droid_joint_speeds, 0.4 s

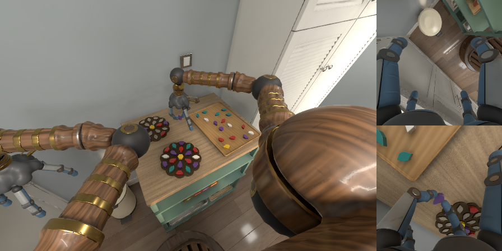R joints 55 84 -95 91 84 -85 -52, 728 -372 63, 0 0 -100, 2 100 0, 22, tips 0 -20 179, 140 0 163, 0 21 179, -139 0 164. L joints -45 79 87 116 -81 -97 20, 604 328 119, 0 0 -100, 0 -100 0, 195, tips 0 110 179, 110 0 179, 0 -110 179, -110 0 179. Torso joints 343. Base. Head -32 46. Camera 106 -46 709, 59 -37 -72, -53 -85 0

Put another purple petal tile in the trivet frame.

[-0.33, -0.02, -0.01, 0.06, -0.03, 0.00, -0.24, 0.97, 0.000, 0.000, 0.000, 0.000, 0.000, 0.000, 0.000, 0.000, 0.000, 0.000, 0.000, 0.000, 0.00, 0.00, 0.00, 0.00, 0.00, 0.00, 0.00, 0.00, 0.000, 0.000, 0.000, 0.000, 0.000, 0.000, 0.000, 0.000, 0.000, 0.000, 0.000, 0.000, 0.001, 0.000, 0.000, 0.000, 0.00, 0.00]
